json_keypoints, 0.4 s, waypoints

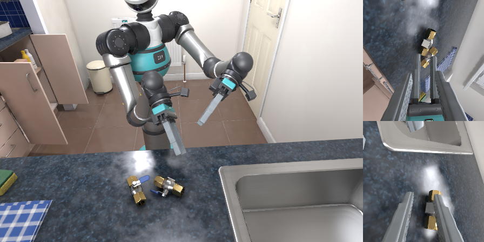R 468 -302 74, 75 -29 -60, 23 -73 64, 30. L 471 -203 126, -2 -86 -52, 53 -44 72, 34. Camera 774 -629 523, -53 59 -61, 75 66 -2
{"right": {"points": [378.7, -267.2, 145.4, 462.8, -283.6, 57.7, 474.1, -320.2, 89.6]}, "left": {"points": [473.0, -100.0, 187.8, 485.4, -214.9, 145.5, 456.7, -190.9, 106.4]}}

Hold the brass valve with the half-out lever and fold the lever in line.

{"right": {"points": [418.2, -314.0, 176.6, 458.0, -322.7, 59.8, 472.7, -375.6, 84.1]}, "left": {"points": [473.2, -100.0, 187.7, 485.6, -214.8, 145.4, 456.9, -190.8, 106.3]}}
